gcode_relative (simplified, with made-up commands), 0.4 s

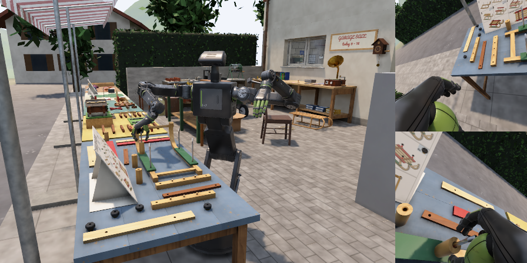R 534 -287 130, -1 -3 -100, 42 -91 2, 44, tips 15 17 124, 24 76 125, 7 77 125, -10 41 65, -22 40 58. L 384 385 311, 0 0 -100, -100 9 0, 96, tips 15 12 123, 21 -106 124, 4 -106 125, -13 -107 122, -28 -104 102. Base. Camera 1860 658 592, -89 -38 -25, -39 92 0

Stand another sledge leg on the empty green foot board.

T1 G91 G1 X-2.5 Y-2.4 Z66.4 A0.1 B0.2 C0.3 S43.9
T1 M100 (ring) 0.0 -1.0 1.6
T1 M100 (little) 0.0 -1.1 1.2
